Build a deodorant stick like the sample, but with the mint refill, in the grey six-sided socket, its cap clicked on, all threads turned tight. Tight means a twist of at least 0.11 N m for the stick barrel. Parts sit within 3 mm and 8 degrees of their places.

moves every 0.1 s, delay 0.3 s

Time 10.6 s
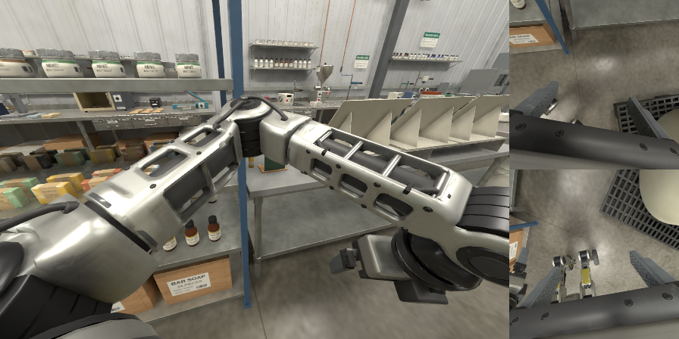C528 R608541258500600500580500439110e610505185 L552580297504591542600500491110e496520320

B555501511
B550500511
B546500510
B541500508
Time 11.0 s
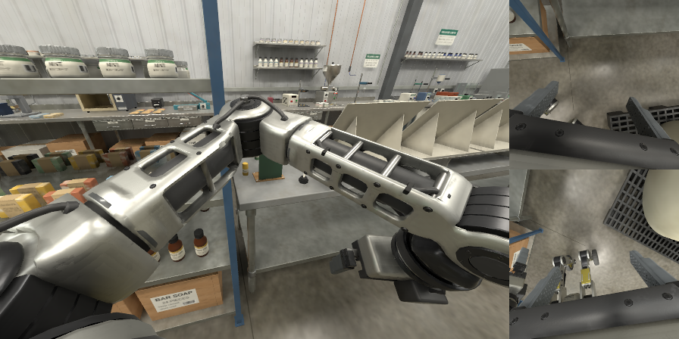C528 R608541258500600500580500439110e610505186 L552580297504591542600500491110e496520320

B535501507
B529501506
B523500505
B517500504
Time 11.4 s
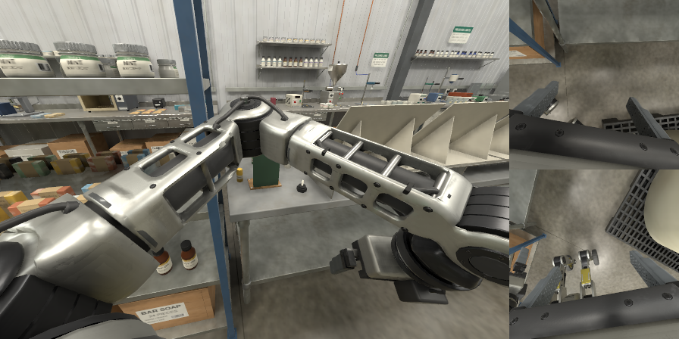C528 R608541258500600500580500439110e611505187 L551580297504591542600500491110e496520321

B511500502
B505500501
hold
hold
